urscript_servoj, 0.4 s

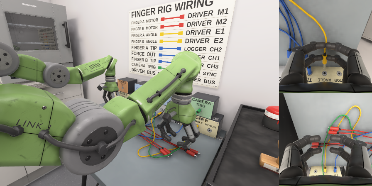R joints 7 -15 59 67 123 145 26, 478 -242 59, 0 0 -100, 1 100 0, 21, tips 19 -18 131, 18 18 131, -18 18 131, -18 -18 131. L joints 5 16 36 48 136 126 40, 586 242 22, -1 -1 -100, 1 100 -1, 0, tips 18 6 131, 18 -6 131, -18 -13 129, -18 9 129. Torso joints 726. Base. Camera 86 -402 370, 73 61 -32, 65 -76 1
servoj([0.1142, -0.2561, 1.0262, 1.1754, 2.1383, 2.5282, 0.4582]) # right
rq_move(213) # right
set_thumb([0.019, -0.018, 0.131]) # right
set_index([0.018, 0.018, 0.131]) # right
set_middle([-0.018, 0.018, 0.131]) # right
set_ring([-0.018, -0.018, 0.131]) # right
servoj([0.0904, 0.2844, 0.6326, 0.8318, 2.3729, 2.1945, 0.6984]) # left
rq_move(255) # left
set_thumb([0.018, 0.006, 0.131]) # left
set_index([0.018, -0.006, 0.131]) # left
set_middle([-0.018, -0.013, 0.129]) # left
set_ring([-0.018, 0.009, 0.129]) # left
set_torso([0.726])
set_base([0.000, 0.000, 0.0000])

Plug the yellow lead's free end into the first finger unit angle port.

servoj([0.1145, -0.2592, 1.0282, 1.1772, 2.1376, 2.5292, 0.4572]) # right
set_thumb([0.019, -0.019, 0.131]) # right
set_index([0.018, 0.019, 0.131]) # right
servoj([0.0885, 0.3379, 0.5861, 0.8046, 2.3993, 2.1497, 0.7315]) # left
set_thumb([0.019, -0.011, 0.116]) # left
set_index([0.018, 0.020, 0.109]) # left
set_middle([-0.018, 0.012, 0.111]) # left
set_ring([-0.018, -0.015, 0.111]) # left
set_base([0.000, 0.000, 0.0001])
